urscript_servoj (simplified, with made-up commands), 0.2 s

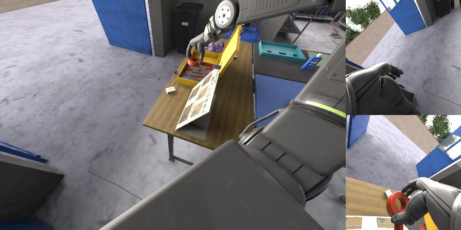R joints -8 133 -6 107 130 -30 -1, 497 -388 1141, 1 0 -100, 99 17 1, 46, tips 12 7 105, 21 65 105, 5 66 105, -9 36 47, -18 35 43. L joints 45 114 -20 119 106 -70 20, 377 411 1222, 0 0 -100, -100 0 0, 81, tips 13 10 103, 18 -89 104, 3 -89 105, -11 -90 102, -24 -88 86. Torso joints 752. Base. Head -31 54. Camera 113 -40 1413, 50 -31 -81, -52 -85 0
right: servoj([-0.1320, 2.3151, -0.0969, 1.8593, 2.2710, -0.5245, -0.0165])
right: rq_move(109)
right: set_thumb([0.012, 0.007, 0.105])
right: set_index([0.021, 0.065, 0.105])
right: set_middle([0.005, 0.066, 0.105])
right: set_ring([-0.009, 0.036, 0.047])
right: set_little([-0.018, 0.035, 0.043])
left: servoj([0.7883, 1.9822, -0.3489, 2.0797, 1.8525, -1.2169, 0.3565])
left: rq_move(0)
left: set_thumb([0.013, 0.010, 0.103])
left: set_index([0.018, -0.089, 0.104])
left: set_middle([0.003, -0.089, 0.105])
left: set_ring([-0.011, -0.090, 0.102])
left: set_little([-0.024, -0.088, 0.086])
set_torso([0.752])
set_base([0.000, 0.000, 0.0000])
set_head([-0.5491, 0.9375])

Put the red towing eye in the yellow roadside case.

right: servoj([-0.1337, 2.3195, -0.0933, 1.8570, 2.2728, -0.5302, -0.0156])
right: rq_move(156)
right: set_thumb([0.016, 0.052, 0.091])
right: set_index([0.018, 0.040, 0.098])
right: set_middle([0.005, 0.047, 0.098])
right: set_little([-0.018, 0.034, 0.043])
left: servoj([0.7886, 1.9816, -0.3506, 2.0785, 1.8523, -1.2162, 0.3551])
set_base([0.020, 0.028, -0.0669])
